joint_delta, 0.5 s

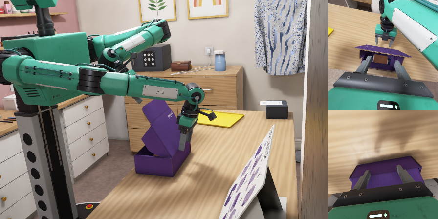R joints 83 -3 -105 36 104 -87 31, 709 -10 94, -21 -3 -98, 12 -99 0, 80. L joints 101 13 -101 115 57 -91 111, 545 -29 279, 66 8 -75, 12 -99 0, 70. Torso joints 677. Base. Camera 1219 -1079 586, -47 84 -28, 88 46 -8

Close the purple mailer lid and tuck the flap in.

R495516499537494513521500 L489510501451525538448500 T502 B500500500
